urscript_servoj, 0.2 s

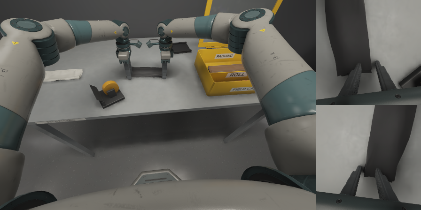R joints 95 15 -112 64 -73 76 -40, 727 -109 867, -6 1 -100, 99 -8 -6, 39. L joints 95 13 -113 58 -72 77 -53, 746 107 867, -6 1 -100, -100 8 6, 39. Torso joints 671. Base. Head -6 54. Camera 127 -11 1386, 58 -6 -82, -10 -100 0
servoj([1.6610, 0.2611, -1.9489, 1.1153, -1.2788, 1.3317, -0.7027]) # right
rq_move(177) # right
servoj([1.6537, 0.2208, -1.9665, 1.0094, -1.2579, 1.3447, -0.9229]) # left
rq_move(177) # left
set_torso([0.671])
set_base([0.000, 0.000, 0.0000])
set_head([-0.0991, 0.9494])

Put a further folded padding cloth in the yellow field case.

servoj([1.6550, 0.2515, -1.9499, 1.0978, -1.2745, 1.3399, -0.7087]) # right
servoj([1.6466, 0.2197, -1.9641, 0.9962, -1.2515, 1.3493, -0.9366]) # left
set_base([-0.004, -0.017, 0.0000])
